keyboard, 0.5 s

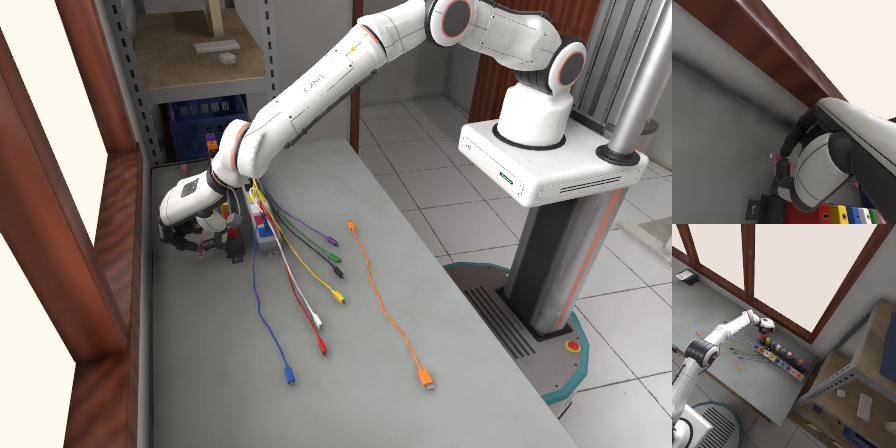R -284 616 726, 0 97 24, -100 -1 1, 0, tips 24 52 155, 26 79 157, 9 64 90, -14 60 80, -31 59 73. Base. Camera 651, 0 61 80, 100 0 0

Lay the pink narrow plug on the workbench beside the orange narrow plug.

> a1 r31 s3 j1
